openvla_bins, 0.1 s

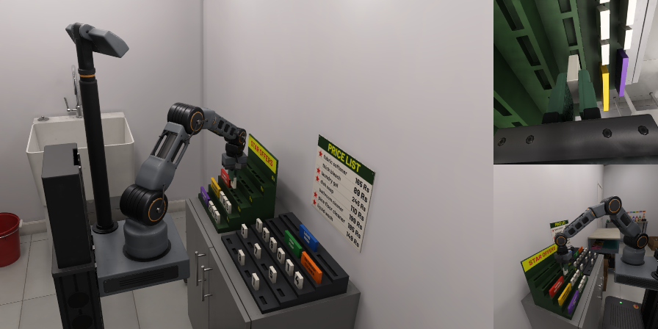R -55 52 1783, -5 91 42, -93 11 -34, 11. Base. Camera 978, 4 -91 -42

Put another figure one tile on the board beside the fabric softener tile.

127 133 131 128 128 128 0 128 128 128
